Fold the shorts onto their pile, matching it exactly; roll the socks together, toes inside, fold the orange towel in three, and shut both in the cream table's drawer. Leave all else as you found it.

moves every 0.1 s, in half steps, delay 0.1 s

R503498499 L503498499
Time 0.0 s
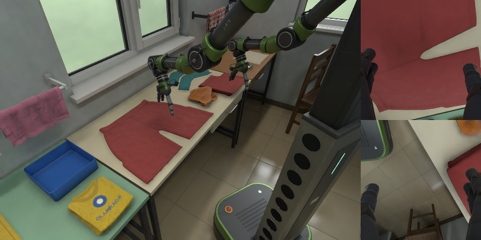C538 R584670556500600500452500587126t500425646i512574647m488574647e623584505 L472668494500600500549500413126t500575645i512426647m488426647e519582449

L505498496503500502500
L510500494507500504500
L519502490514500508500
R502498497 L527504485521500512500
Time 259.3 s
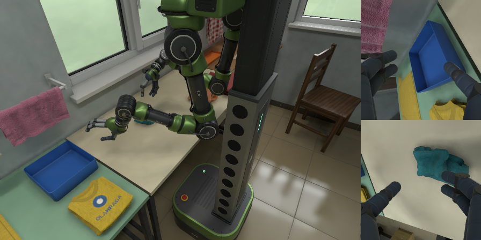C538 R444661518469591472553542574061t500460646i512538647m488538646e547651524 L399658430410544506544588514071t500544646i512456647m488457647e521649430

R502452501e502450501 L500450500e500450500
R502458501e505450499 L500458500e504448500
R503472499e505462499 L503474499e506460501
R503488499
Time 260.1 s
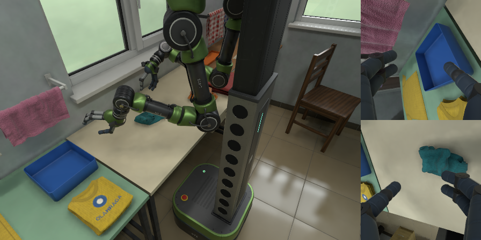C538 R444654518469591472553542574061t500460646i512538647m488538646e548642523 L399651430410544506544589514071t500544646i512456647m488457647e522639430

R506508501503502499500
R512518503504504498500
R518532505506508494500
R521542507509510492500
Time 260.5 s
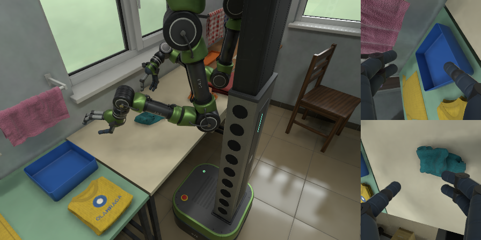C538 R445657519470592474556539573061t500460646i512538647m488538646e550642523 L399651430410544506544589514071t500544646i512456647m488457647e522639430

R526554508513512489500
R527560509514512487500
R529562510515512486500
R529562510515512486500i500499500
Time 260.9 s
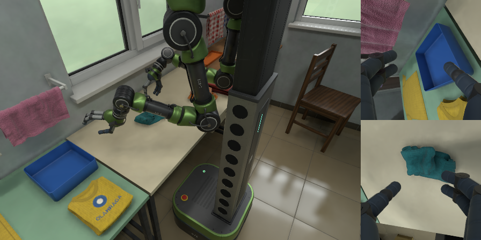C538 R449666521475595483563530572061t500460646i512538647m488538646e554642521 L399651430410544506544589514071t500544646i512456647m488457647e522639430

R530562508515514486500
R530564508513514485500
R530564508511514481500
R528562507509512480500
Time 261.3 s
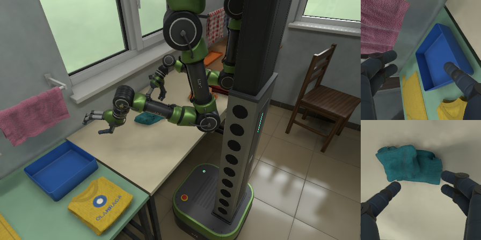C538 R455679523485599494572516568061t500460646i512538647m488538646e559642520 L399651430410544506544589514071t500544646i512456647m488457647e522639430

R527558506509512480500
R525552505508510482500
R520542505506508485500
R514532504504506489500
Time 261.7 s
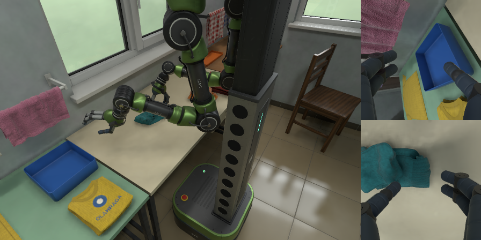C538 R459689524495600499577504563061t500460646i512538647m488538646e560642520 L399651430410544506544589514071t500544646i512456647m488457647e522639430

R508518502
hold
R503500499
hold
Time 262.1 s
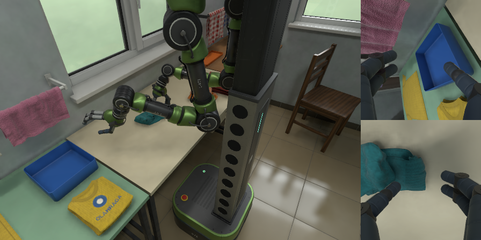C538 R461692524499600500579501562061t500460646i512538647m488538646e560642520 L399651430410544506544589514071t500544646i512456647m488457647e522639430

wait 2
R502502501t500501500i500499500m500499500
R502506501
R502512501t500504499i500497500m500497500
R503516502t500502500i500498500
R503520502t500504500i500497500m500497500
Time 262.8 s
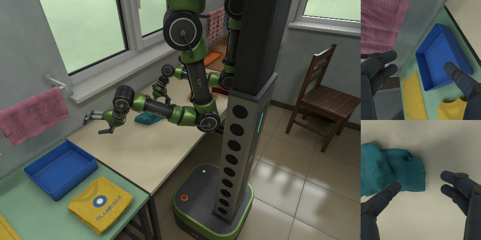C538 R461694525499600500578501562057t500462645i512536647m488537646e560642520 L399651430410544506544589514071t500544646i512456647m488457647e522639430

R503522502t500501500i500499500m500500501
R502522501m500499500
R502522501
R500522500
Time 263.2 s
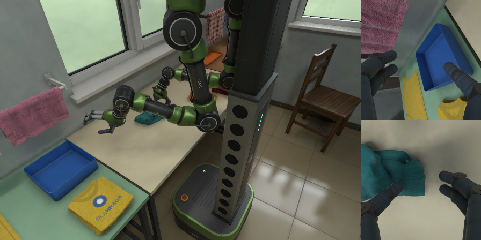C538 R461698525499600500578501562054t500464645i512535647m488536647e560642520 L399651430410544506544589514071t500544646i512456647m488457647e522639430

R501522498
R499522497
R499520497
R499514497
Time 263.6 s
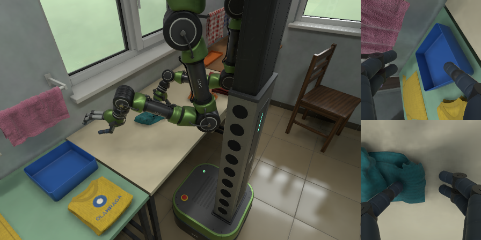C538 R461701525499600500578501562054t500464645i512535647m488535646e560642520 L399651430410544506544589514071t500544646i512456647m488457647e522639430

R502510497
R501506498
hold
R503504499
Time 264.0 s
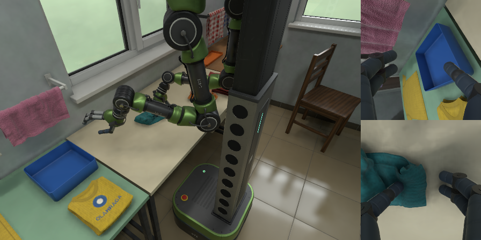C538 R460703524499600500578501562053t500465645i512535647m488535646e560642520 L399651430410544506544589514071t500544646i512456647m488457647e522639430

Rt500498501
hold
Rt500499501
R501504498t500503500i500497500m500497500
R500504496
R499504495t500504500i500496500m500497500
R499504495t500511498i500491499m500491499
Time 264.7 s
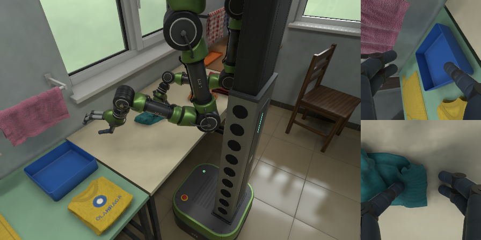C538 R460703524498600500579502562048t500468645i512533647m488533646e559642520 L399651430410544506544589514071t500544646i512456647m488457647e522639430

R498504496t500501500i500499500m500499500
R499504497t500508499i500493499m500493499
R499502497498500499500t500500501i500498500m500498500
R499502497t500502500i500496499m500496499
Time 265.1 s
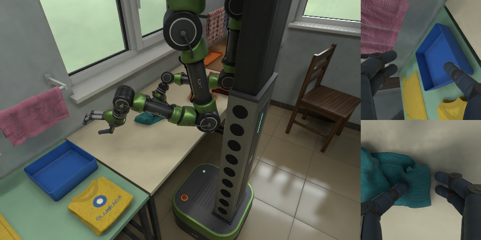C538 R459703523498600500578501562038t500473644i512529646m488529646e559642520 L399651430410544506544589514071t500544646i512456647m488457647e522639430

R499504497t500511497i500490498m500491498
R498502496t500502502i500496501m500497501
R499502495i500497501m500498501
R499502495t500501500i500498500m500498500
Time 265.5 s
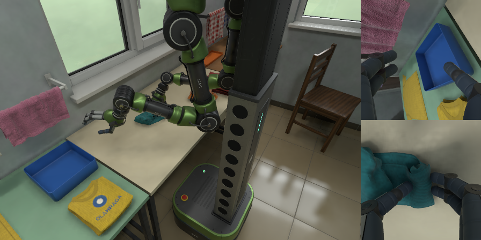C538 R458704523498600499578502562024t500480643i512521645m488522645e558642520 L399651430410544506544589514071t500544646i512456647m488457647e522639430

R498502496t500513495i500488496m500487496
R498504496t500522490i500480493m500480493
R498502496t500521491m500482494
R498500496t500515493i500486495m500486495
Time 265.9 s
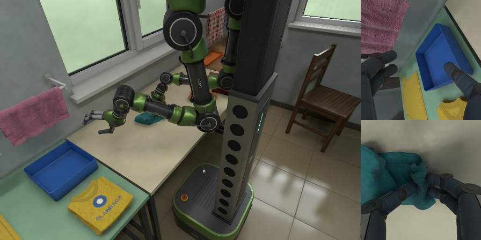C538 R457704522499600499578502562005t500490640i512512643m488513643e557642520 L399651430410544506544589514071t500544646i512456647m488457647e522639430

R498498496t500513495m500488497
R498500496t500513494m500488496
R498500496499500502500t500514493i500486495m500487495
R498500496t500515492i500485494m500486494
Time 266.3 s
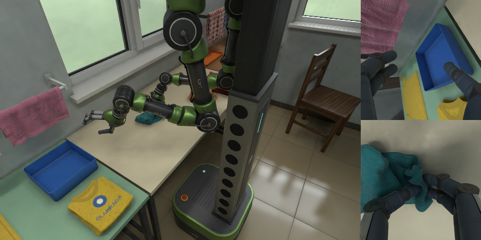C538 R457704521499600499578502562002t500492641i512511644m488511644e556642520 L399651430410544506544589514071t500544646i512456647m488457647e522639430

Rt500515493i500486495
R499500497t500514494m500487495
Rt500515493i500486494
Rt500516492i500484493m500485494
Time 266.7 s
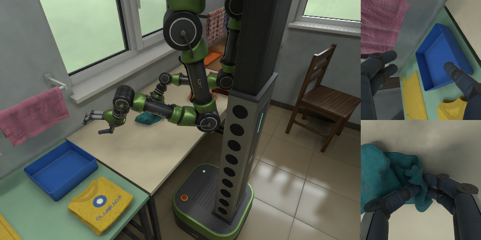C538 R456704521498600499578502562001t500492641i512511645m488511644e556642520 L399651430410544506544589514071t500544646i512456647m488457647e522639430

Rt500517491
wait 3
R501494498501500503500
R499486497500498504500
R499474497500496504500
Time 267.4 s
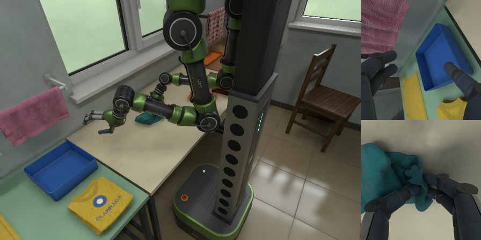C538 R456703521497600499578503562001t500493641i512511645m488510644e557642520 L399651430410544506544589514071t500544646i512456647m488457647e522639430

R498464496499494506500
R496456495498494508500m500485493
R497454494498492508500i500484493
R495452493497492510500
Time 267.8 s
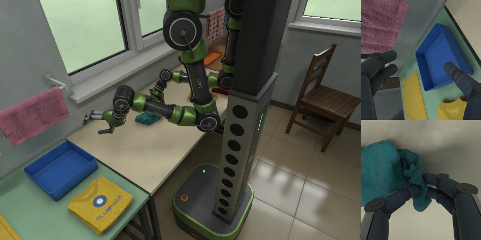C538 R455697520493600498576507565001t500493641i512511644m488510644e557642520 L399651430410544506544589514071t500544646i512456647m488457647e522639430

R495452493497492510500
R493452492497494512500
R492454491497494512500
R492454491497494512500i500484493
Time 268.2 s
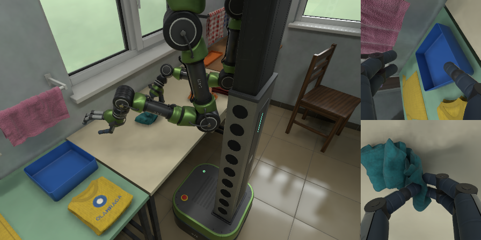C538 R453688519487599496572513568001t500492641i512510645m488510644e558642520 L399651430410544506544589514071t500544646i512456647m488457647e522639430

R490454490496494511500
R490454490496494514500
R488454489496494514500
R488456489497496512500m500485493
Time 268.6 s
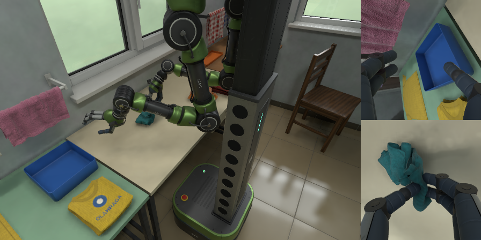C538 R451680517479598493568520570001t500492641i512510645m488510644e559642520 L399651430410544506544589514071t500544646i512456647m488457647e522639430

R488462489497496510500i500484493
R490470490497496510500
R492478493
R498486496498498503500
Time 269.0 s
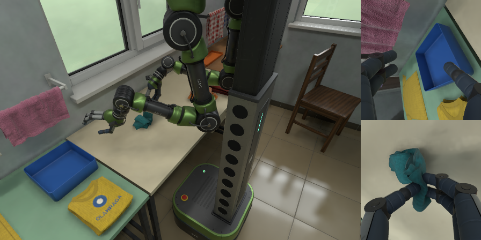C538 R449674515473596491565525572001t500492641i512510645m488510644e559642520 L399651430410544506544589514071t500544646i512456647m488457647e522639430

hold
R503498499499500502500
hold
hold
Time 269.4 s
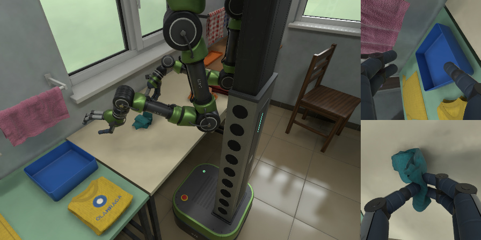C538 R448673515472596490564526572001t500492641i512510645m488510644e558642520 L399651430410544506544589514071t500544646i512456647m488457647e522639430

hold
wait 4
R500486500498500503500
R499472502498498508500
R499456506495498513500
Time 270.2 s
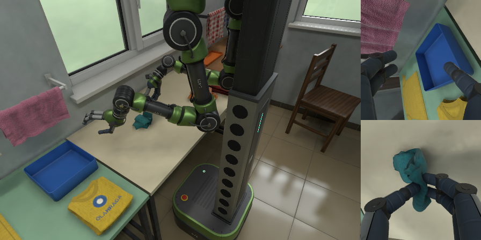C538 R448671515471595489564528572001t500492641i512510645m488510644e559642520 L399651430410544506544589514071t500544646i512456647m488457647e522639430

R498442508493498517500
R498432511490498522500
R498424511491498525500
R499424513490498526500
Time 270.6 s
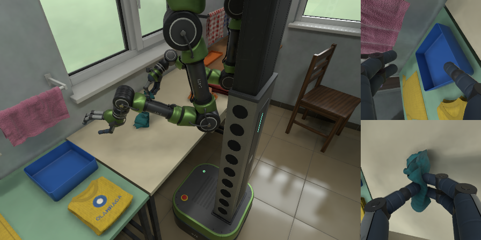C538 R447661516461591484559538571001t500492642i512510645m488510644e560642520 L399651430410544506544589514071t500544646i512456647m488457647e522639430

R499424513490498526500
R500428516491498525500
R501430519490498522500
R505430524491500520500
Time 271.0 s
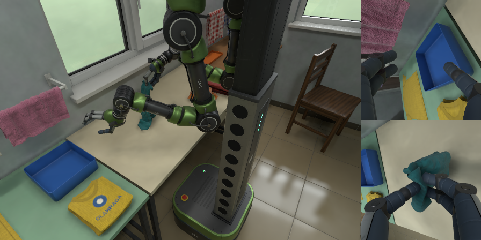C538 R446647519447582479552551569000t500492642i512510645m488510644e561642519 L399651430410544506544589514071t500544646i512456647m488457647e522639430

R508430530490502517500
R513430537491502516500
R516432544491502516500
R521436551491502516500
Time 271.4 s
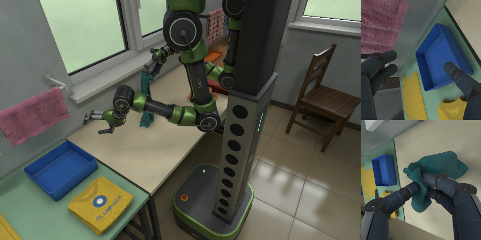C538 R447634525439575474546560565000t500492642i512510645m488510644e561642519 L399651430410544506544589514071t500544646i512456647m488457647e522639430

R524440555489504515500
R525444556490504513500
R527450557492504514500
R528456555495504513500
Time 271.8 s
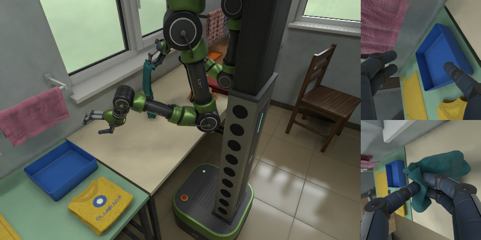C538 R451623535432567471541568560000t500492642i512510645m488510644e559642520 L399651430410544506544589514071t500544646i512456647m488457647e522639430

R530460556497504510500
R532464557498504508500
R532466560499504506500m500485494
R536470562499504506500
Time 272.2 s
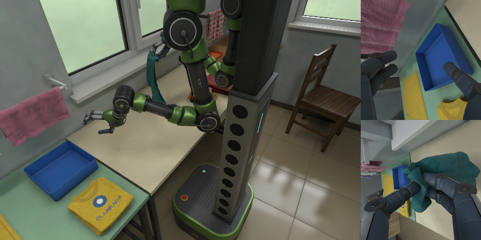C538 R456616545427562471538572558000t500492642i512509645m488509644e557642522 L399651430410544506544589514071t500544646i512456647m488457647e522639430

R538472563499506506500
R539478561t500518490i500484493
R536482558500504504500
R530486547500504504500
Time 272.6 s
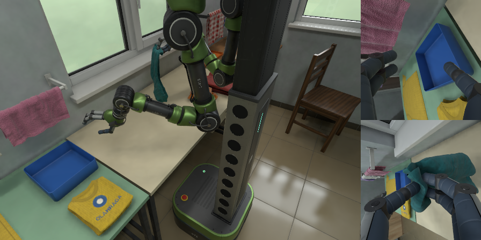C538 R463612557424559473538574556000t500492642i512509645m488509644e555642525 L399651430410544506544589514071t500544646i512456647m488457647e522639430

R522490534
R514496520m500485493
R508498507
hold
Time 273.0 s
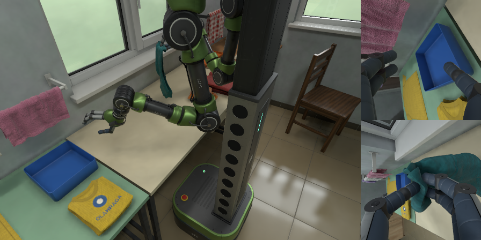C538 R466610563422558474537575555000t500492642i512509645m488509644e554642528 L399651430410544506544589514071t500544646i512456647m488457647e522639430

hold
hold
hold
hold
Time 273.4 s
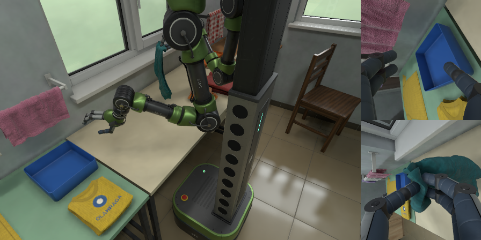C538 R466610563423558474537575555000t500492642i512509645m488509644e554642528 L399651430410544506544589514071t500544646i512456647m488457647e522639430

hold
hold
R502498497
hold
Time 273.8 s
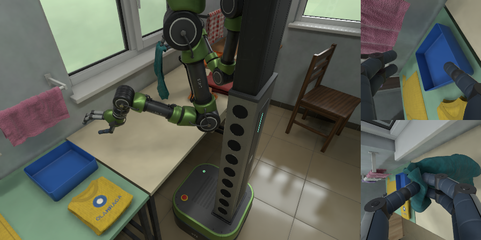C538 R466610563423558474537575555000t500492642i512509645m488509644e554642528 L399651430410544506544589514071t500544646i512456647m488457647e522639430

hold
hold
hold
hold
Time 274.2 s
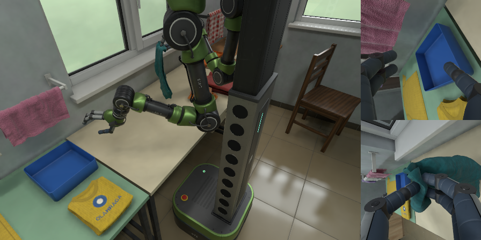C538 R466610563423558474537575555000t500492642i512509645m488509644e554642528 L399651430410544506544589514071t500544646i512456647m488457647e522639430

hold
hold
hold
hold
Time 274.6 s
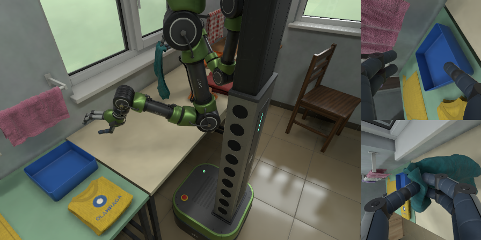C538 R466610563423558474537575555000t500492642i512509645m488509644e554642528 L399651430410544506544589514071t500544646i512456647m488457647e522639430

hold
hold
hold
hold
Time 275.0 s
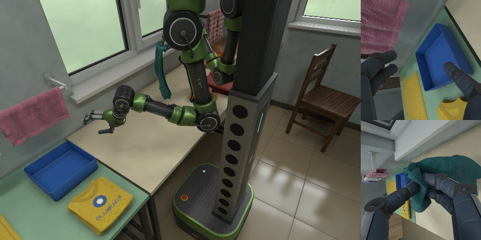C538 R466610563423558474537575555000t500492642i512509645m488509644e554642528 L399651430410544506544589514071t500544646i512456647m488457647e522639430

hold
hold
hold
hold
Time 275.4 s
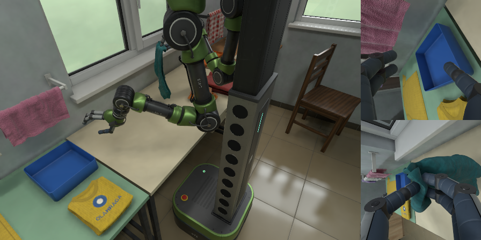C538 R466610563423558474537575555000t500492642i512509645m488509644e554642528 L399651430410544506544589514071t500544646i512456647m488457647e522639430

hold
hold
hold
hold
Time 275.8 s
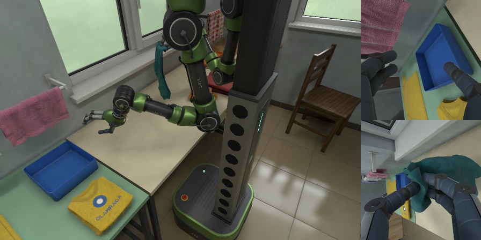C538 R466610563423558474537575555000t500492642i512509645m488509644e554642528 L399651430410544506544589514071t500544646i512456647m488457647e522639430

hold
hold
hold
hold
